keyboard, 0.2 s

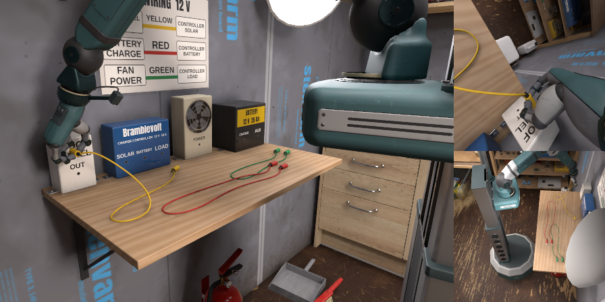R -348 214 712, -1 81 59, -60 47 -65, 2, tips 17 35 105, 19 58 108, 6 45 63. Base. Camera 322, 0 27 96, 100 -1 0

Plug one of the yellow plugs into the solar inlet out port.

> a6 w3 x2
